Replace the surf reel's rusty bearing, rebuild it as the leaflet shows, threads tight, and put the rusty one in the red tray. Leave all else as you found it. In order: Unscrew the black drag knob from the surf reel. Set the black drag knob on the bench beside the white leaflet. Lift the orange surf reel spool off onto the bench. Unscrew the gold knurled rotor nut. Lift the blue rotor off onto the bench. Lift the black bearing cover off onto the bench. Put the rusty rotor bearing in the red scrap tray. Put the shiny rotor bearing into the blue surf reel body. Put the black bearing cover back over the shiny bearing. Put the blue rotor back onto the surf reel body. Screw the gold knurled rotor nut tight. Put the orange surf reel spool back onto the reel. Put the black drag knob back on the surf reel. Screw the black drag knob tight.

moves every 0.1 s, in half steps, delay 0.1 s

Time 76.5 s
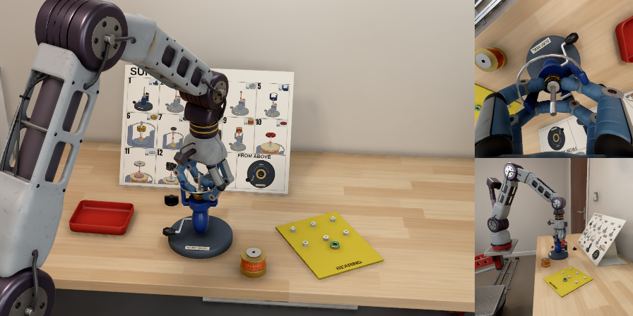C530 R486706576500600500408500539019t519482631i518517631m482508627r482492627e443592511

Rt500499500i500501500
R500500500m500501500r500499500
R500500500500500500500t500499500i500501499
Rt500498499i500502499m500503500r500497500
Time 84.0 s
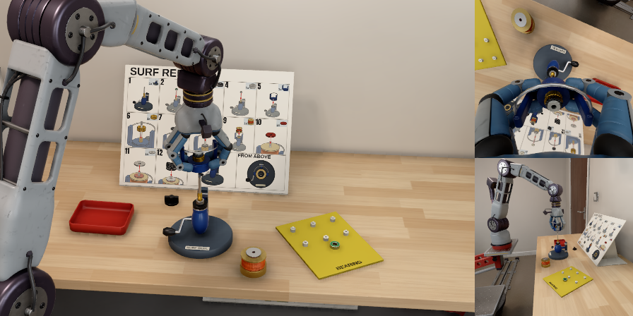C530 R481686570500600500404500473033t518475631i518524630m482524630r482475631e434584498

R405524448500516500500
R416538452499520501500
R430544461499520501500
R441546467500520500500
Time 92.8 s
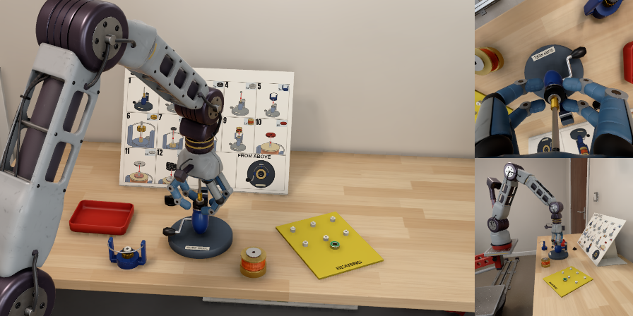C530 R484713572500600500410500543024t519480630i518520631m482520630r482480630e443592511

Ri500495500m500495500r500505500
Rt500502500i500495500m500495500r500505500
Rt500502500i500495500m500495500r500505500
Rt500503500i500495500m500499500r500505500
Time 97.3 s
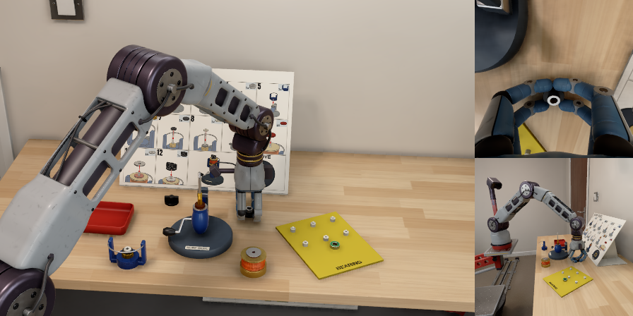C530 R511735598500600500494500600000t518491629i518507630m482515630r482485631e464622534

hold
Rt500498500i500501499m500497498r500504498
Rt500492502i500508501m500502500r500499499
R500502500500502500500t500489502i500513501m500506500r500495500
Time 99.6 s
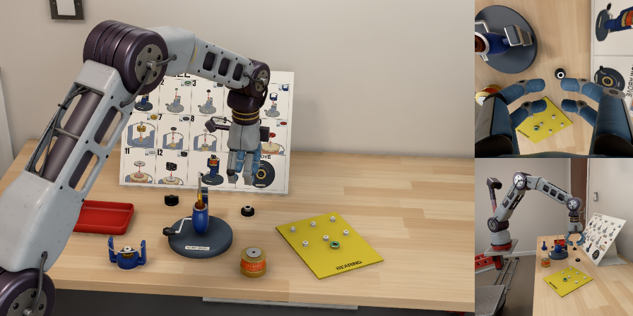C530 R507703593500600500534500594021t518480630i518517630m482518630r482481630e454603521

R453428442499568501500
R448444434499562501500
R443458430499552501500r500499500
R444478432499540501500
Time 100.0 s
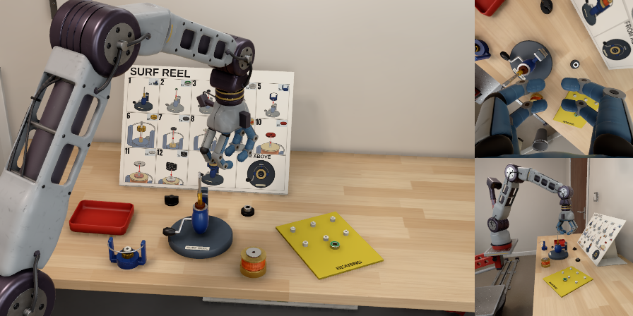C530 R498690582500600500570499571022t518481631i518518630m482519630r482482631e446593511

R449492438500528500500
R464506457499516501500
R480510475499508501500
R492510491
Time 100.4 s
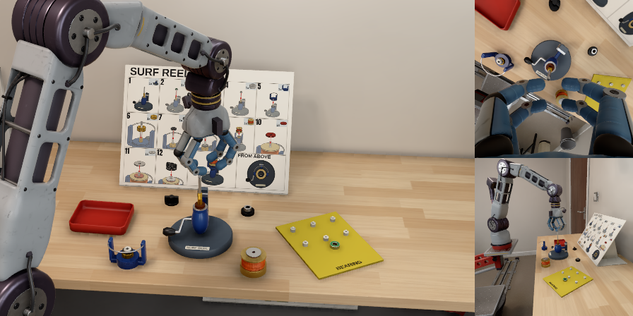C530 R488687569500600501584499554022t518481631i518519630m482519631r482481630e438585500

hold
hold
R500500500500500500500
hold
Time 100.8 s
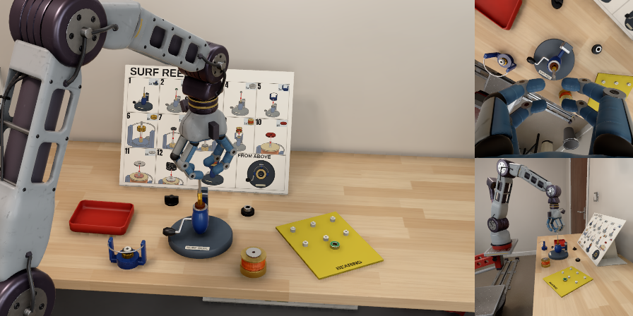C530 R487689568500600500585500553022t518481631i518519630m482519631r482481630e437585499

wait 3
R500526500
R501556499
R501580499
R500586500
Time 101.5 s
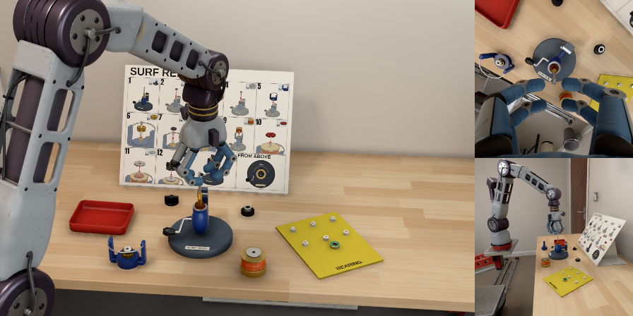C530 R487696568500600500585500553022t518481631i518519630m482519631r482481630e440587503

R500576500
R500556500
R500536500
R500522500
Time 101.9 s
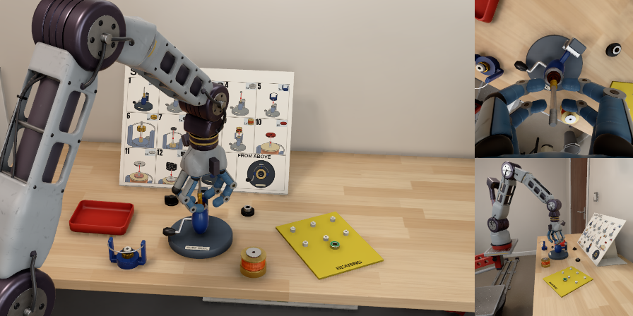C530 R487711568500600500585500553022t518481631i518519630m482519631r482481630e444591508

hold
R500502500
Rt500502500i500498500m500498500r500501500
Rt500506500i500495500m500495500r500505500
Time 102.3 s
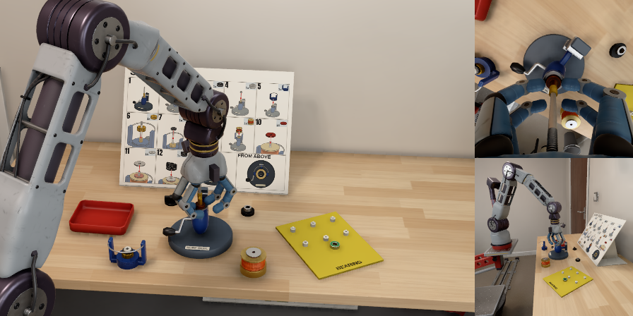C530 R487713568500600500585500553022t518481631i518519630m482519631r482481630e444591509

hold
Rt500499500i500501500m500495500r500505500
Ri500500499m500495500r500505500
Rm500495500r500505500
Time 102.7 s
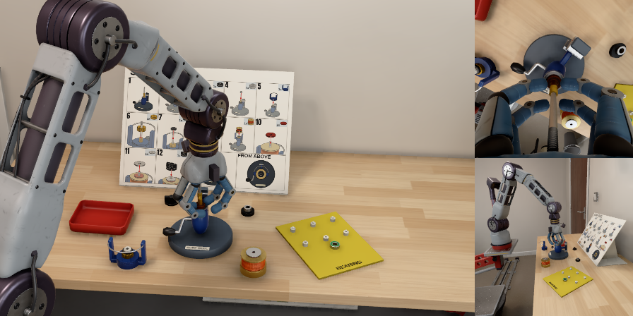C530 R487713568500600500585500553019t518483631i518518631m482514631r482486630e444591509

Rm500495500r500505500
Rm500495500r500505500
Rm500495500r500505500
Rm500495500r500505500
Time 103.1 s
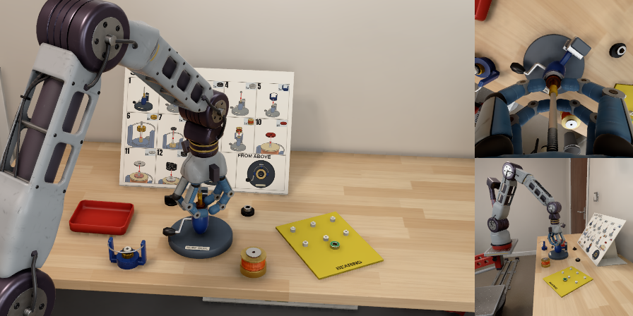C530 R487713568500600500585500553020t518482631i518518630m482508631r482492631e444591509

Rt500504499i500496499m500497498r500503498
Rt500507497i500492496m500494495r500506495
Rt500508496i500489495m500491493r500508493
Rm500492494
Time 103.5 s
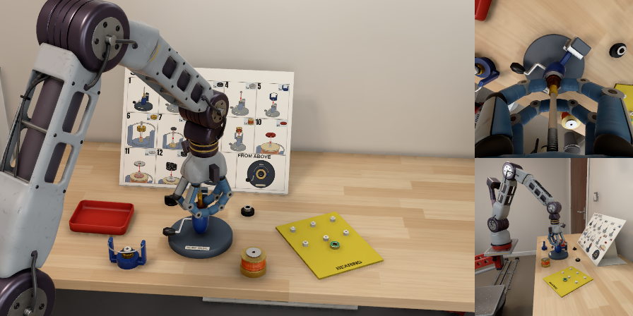C530 R487713568500600500585500553017t518484630i518516630m482506630r482494630e444591509

Rt500508497i500489495m500491495r500509495
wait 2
R500492500
R500482500
R500474500
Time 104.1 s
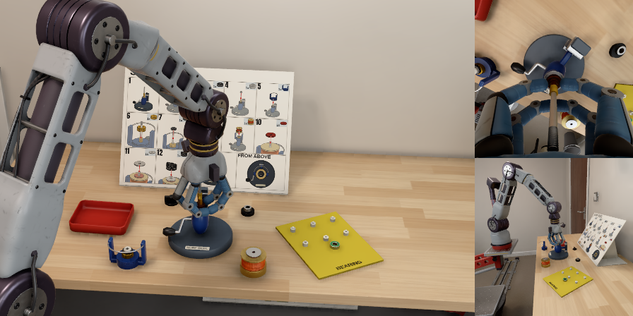C530 R487712568500600500585500553015t518485631i518516630m482506630r482494629e444591508

R500470500
R500468500
R500468500
R500466500
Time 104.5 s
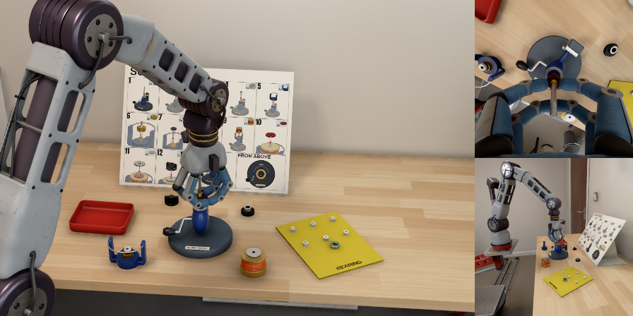C530 R487705568500600500585500553015t518485631i518516630m482506630r482494629e442589505

R501460501
R500438500
R500420500
R500426500500502500500
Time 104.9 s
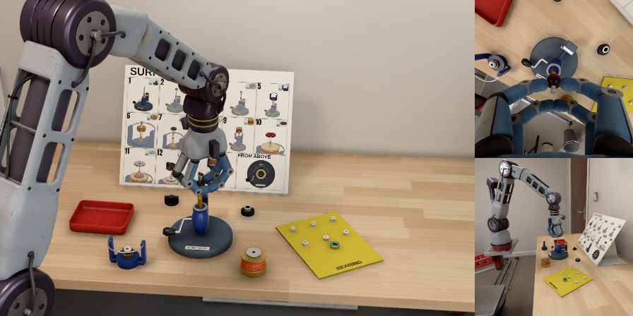C530 R487697568500600500585500553015t518485631i518516630m482506630r482494629e439587502

R488452505499504501500
R434484522499510501500
R379510539500518500500
R368528541500524500500
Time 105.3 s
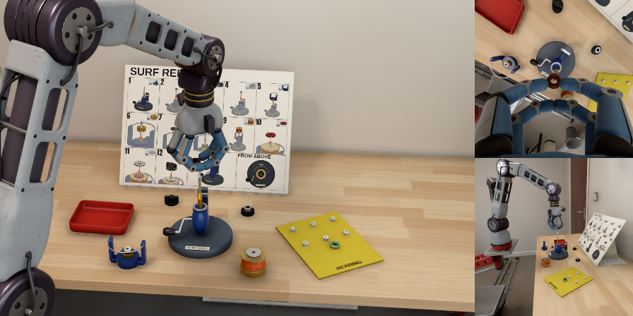C530 R478686571500600500588500548015t518485631i518516630m482506630r482494629e432584499

R386538535500528500500
R399548532499532501500
R404552528500534500500
R409558528501534501500
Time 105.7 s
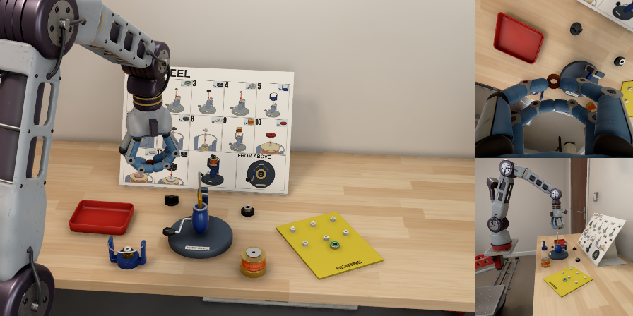C530 R454695579501600499596500528015t518485631i518516630m482506630r482494629e425585504

R412562528501532501500
R418572525501528501500
R425576522500522500500
R444578518500516500500
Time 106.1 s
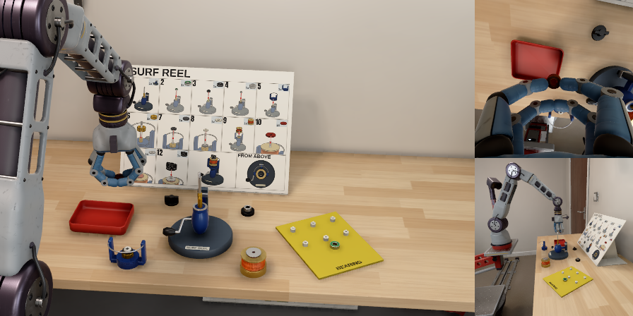C530 R437707584501600500600499508015t518485631i518516630m482506630r482494629e422587511

R463574512501512501500
R480554505501508501500
R491532502
R499514501
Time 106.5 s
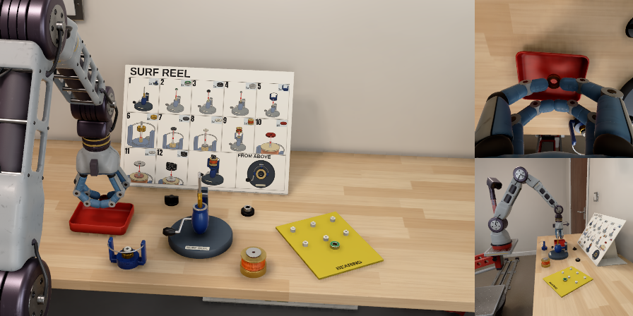C530 R428722587500600500600500498015t518485631i518516630m482506630r482494629e419593521

hold
hold
hold
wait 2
R498516504500502500500
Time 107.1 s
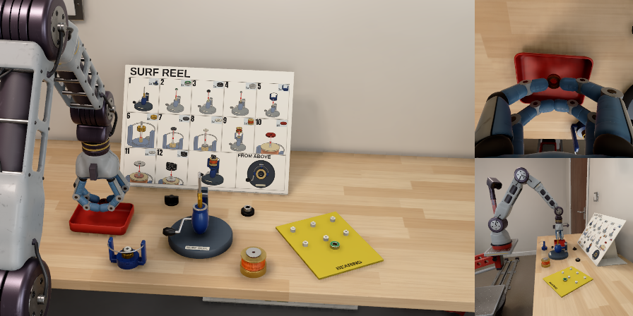C530 R428724588500600500600500498015t518485631i518516630m482506630r482494629e419594522

R498534510
R498540507500502500500
R500534503500502500500
R500524500
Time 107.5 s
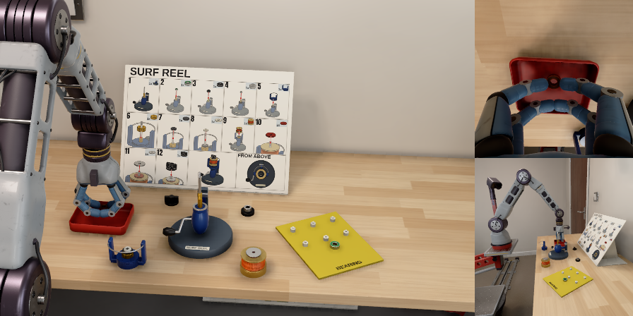C530 R428730589500600500600500497015t518485631i518516630m482506630r482494629e420597528

R500516500
R500506500
hold
hold
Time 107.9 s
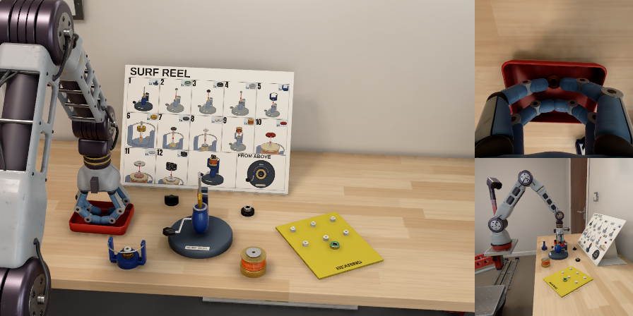C530 R428733589500600500600500496015t518485631i518516630m482506630r482494629e420598529

Rt500508495i500489496
Rt500506496i500492497m500493496r500507496
Rt500502499i500497499m500497499r500503499
Rt500499500i500500499m500501500r500499500
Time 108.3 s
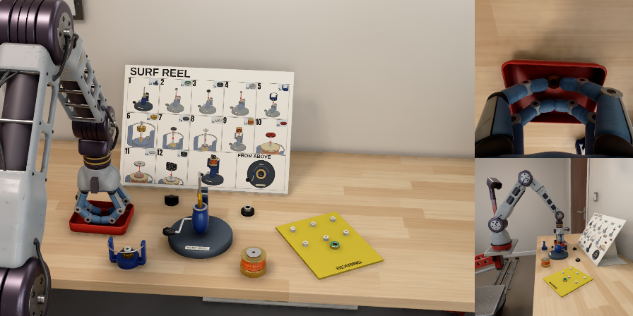C530 R428733589500600500600500496015t518485631i518516631m482506630r482494629e420598529

Ri500501499
Rt500498500
Rt500498500i500502500m500501500r500499500
Rt500496500i500505500m500508500r500492500
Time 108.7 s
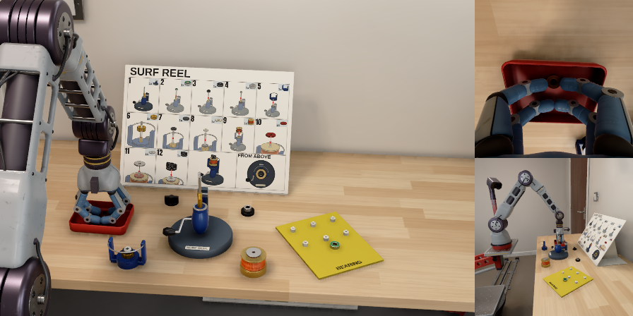C530 R428733589500600500600500496017t518484631i518517630m482507630r482493630e420598529

Rt500494499i500508500m500513500r500488500
Ri500508500m500513500r500487500
Ri500505501r500492501
Rt501500500i500501500
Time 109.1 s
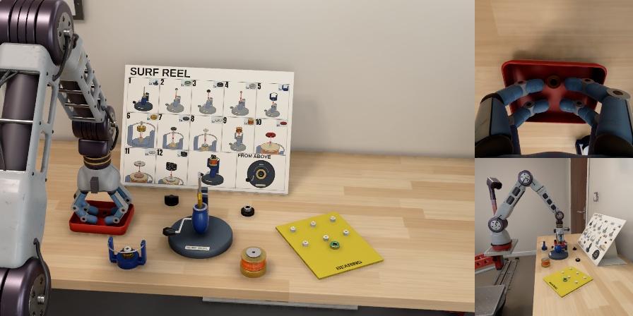C530 R428733589500600500600500496031t518478630i518524630m482519630r482481630e420598529

Ri500499500
Ri500498500r500499500
Ri500497500
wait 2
R500476500
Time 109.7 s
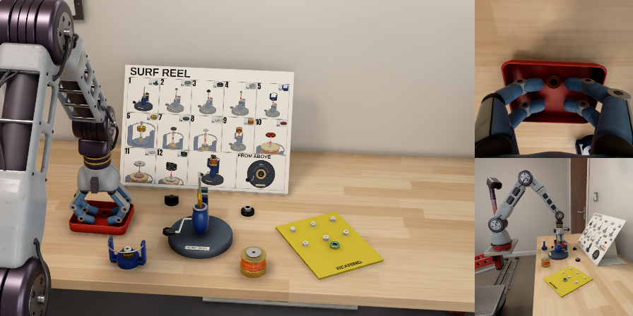C530 R428733589500600500600500496028t519478630i518522631m482522630r482478631e420598529

R503448500t500499500i500501500m500501500r500499500
R510416499500498500500
R521402497500496500500
R541396492500494500500
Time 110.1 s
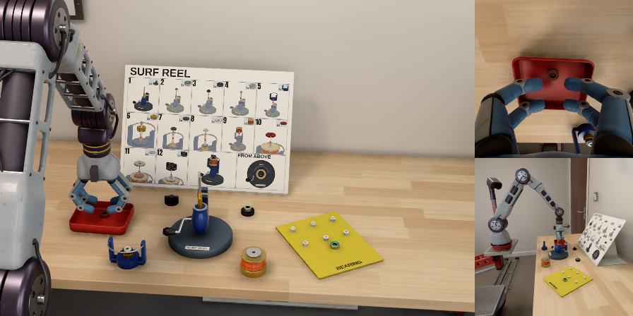C530 R429720589500600500600500497030t519477630i518523631m482522630r482477631e420592519

R560406489499492501500
R577418487499492501500
R586430485500490500500
R596442484500490500500
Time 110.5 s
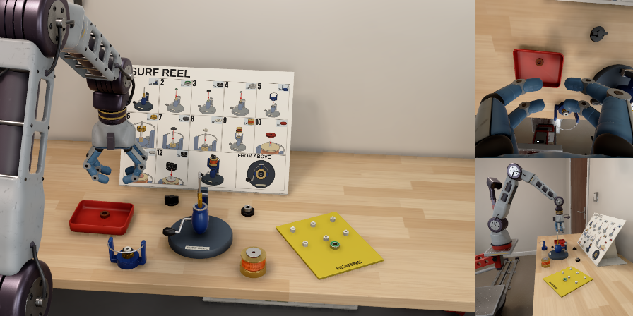C530 R443701586499600500600501503030t519477630i518523631m482523630r482477631e424586509

R602452481500490500500
R606464480499488499500
R609468480499486499500
R610476482499484499500
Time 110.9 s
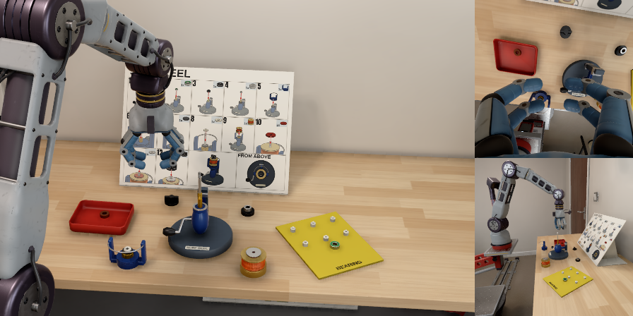C530 R462691582499600500599501510030t519477630i518523631m482523630r482477631e429586505

R610484479501484499500
R612492478501484499500
R613496479499484499500
R613502479499482499500
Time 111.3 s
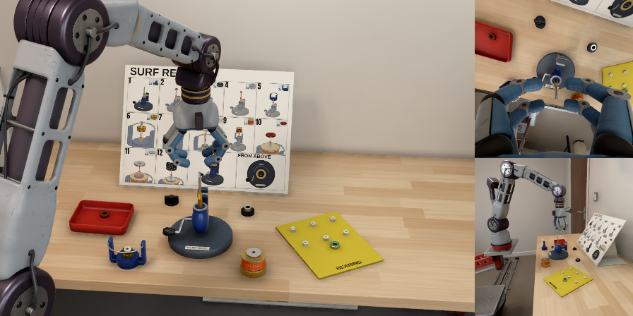C530 R488687577499600500597501523030t519477630i518523631m482523630r482477631e442589506

R613508479501482499500
R612512478501484499500
R610518479499484499500
R609526480499486499500
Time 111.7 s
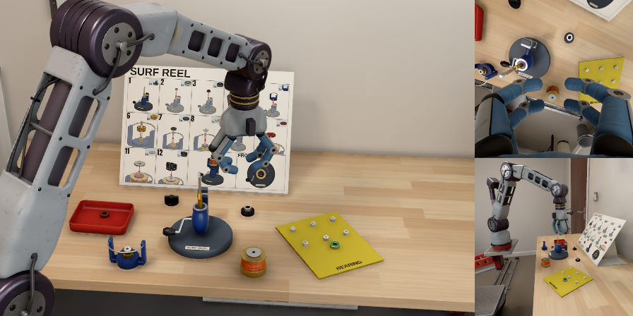C530 R512689572499600500594501535030t519477630i518523631m482523630r482477631e454595508

R609532480501486499500
R606538480501486499500
R603546480500488497500
R597558480499490499500
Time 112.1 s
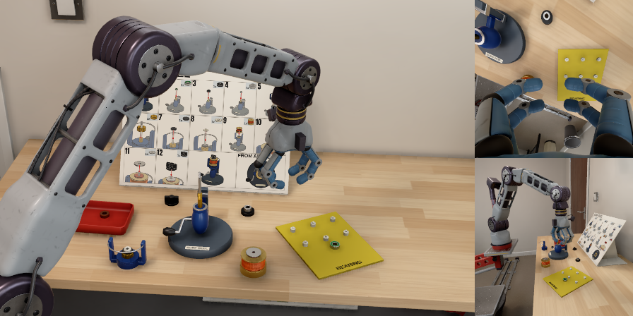C530 R535696567499600500589501545030t519477630i518523631m482523630r482477631e469606511

R592564482500492500500
R581578486501492499500
R569586487500492497500
R550592490500494497500
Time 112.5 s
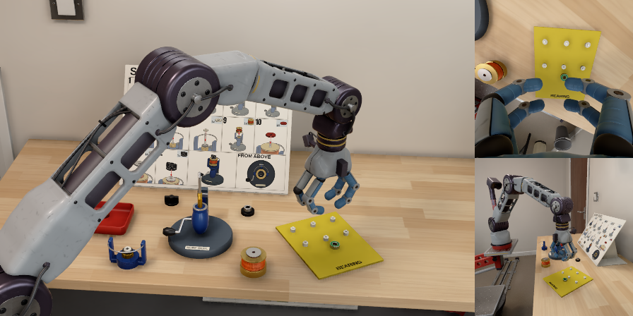C530 R554711564499600500586501551030t519477630i518523631m482523630r482477631e483620513

R533588495501496499500
R517566495501496499500
R506542497
R500518500
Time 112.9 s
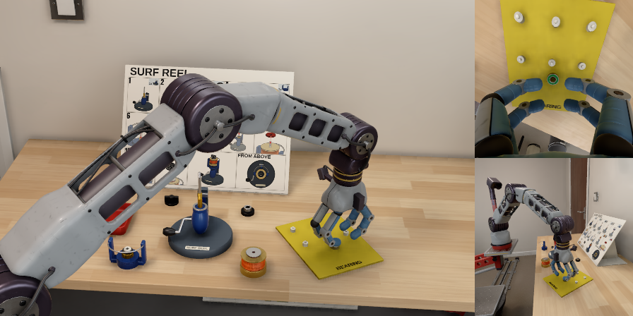C530 R560727562500600500584500554030t519477630i518523631m482523630r482477631e488629515

hold
hold
hold
hold
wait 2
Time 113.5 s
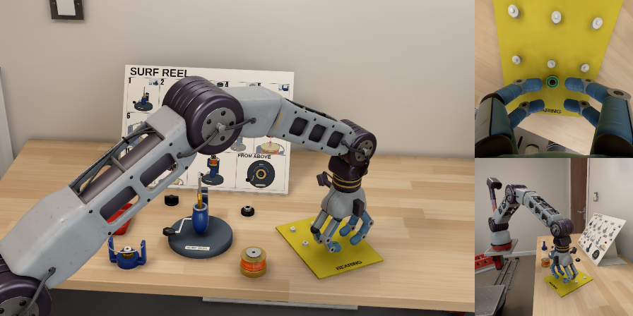C530 R560729562500600500584500554030t519477630i518523631m482523630r482477631e488629515

R501502499
R502504493
R502506490
R502506493
R500510497
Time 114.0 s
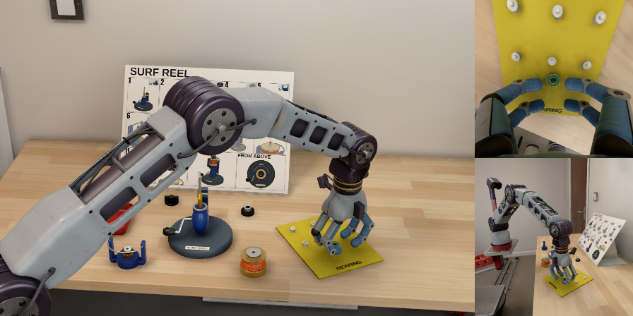C530 R561730561500600500584500554030t519477630i518523631m482523630r482477631e489629514

R500510500
R500510500
R500510500
R500512500
